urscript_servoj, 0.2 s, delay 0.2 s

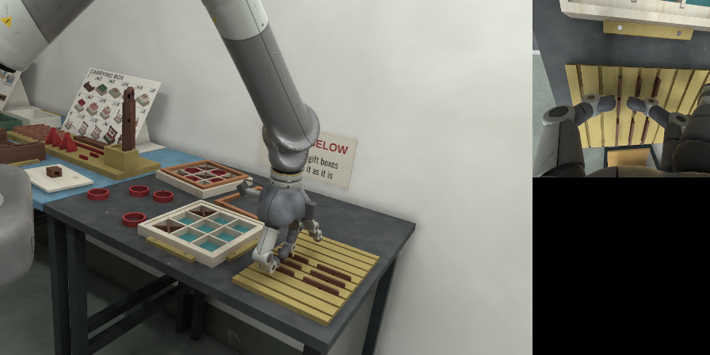R joints 8 35 7 111 -10 35 -41, 592 -4 30, 9 5 -99, 86 50 10, 16, tips 0 -20 158, 30 125 156, 0 19 160, -30 122 159. Torso joints 702. Camera 175 -613 447, 49 81 -31, 87 -48 11
servoj([0.1319, 0.6025, 0.1147, 1.9319, -0.1714, 0.6106, -0.7087])
rq_move(229)
set_thumb([0.000, -0.020, 0.158])
set_index([0.030, 0.125, 0.156])
set_middle([0.000, 0.019, 0.160])
set_ring([-0.030, 0.122, 0.159])
set_torso([0.702])

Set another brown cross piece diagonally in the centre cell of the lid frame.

servoj([0.1318, 0.6069, 0.1120, 1.9301, -0.1724, 0.6049, -0.7068])
set_ring([-0.030, 0.125, 0.157])
